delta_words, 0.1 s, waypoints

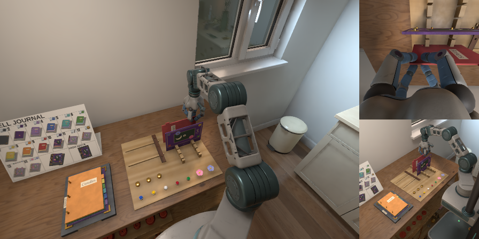R 75 642 700, 0 100 1, -93 0 37, 19, tips 0 -19 158, 19 0 158, 0 19 157, -19 0 157. Base. Camera 794, 0 69 73, 100 0 0

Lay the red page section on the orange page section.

R right 1 up 1 tipaway 0 close 10t500505500i495500500m500495500r505500500 B500500500
